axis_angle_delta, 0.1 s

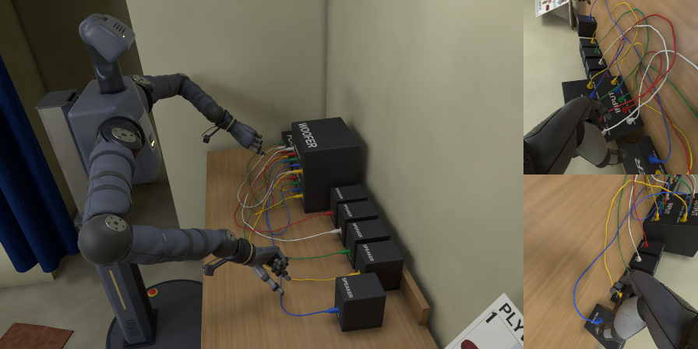R 452 -423 99, 58 -52 -63, 42 85 -31, 39, tips 15 10 125, 15 84 126, 6 43 74, -10 40 66, -22 39 59. L 483 206 188, 63 36 -69, -36 92 14, 39, tips 15 -10 125, 15 -84 125, 6 -44 74, -10 -40 66, -21 -39 60. Base. Camera 335 -1157 915, 10 84 -53, 98 -16 -7

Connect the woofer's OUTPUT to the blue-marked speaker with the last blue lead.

right position: -2.2 1.8 0.6; rotation: 0.18 -0.25 -0.95 8.0; thumb: 0.0 0.0 0.0; index: 0.0 0.0 0.0; middle: 0.0 -0.1 0.0; ring: 0.0 0.0 0.0; little: 0.0 0.0 0.0
left position: -2.3 3.9 -1.7; rotation: -0.07 -0.11 0.99 7.1; gripper: 3.9; thumb: 0.0 0.0 0.0; index: 0.0 0.0 0.0; middle: 0.0 0.0 0.0; ring: 0.0 0.0 0.0; little: 0.0 0.0 0.0
base: 0.0 0.0 0.0
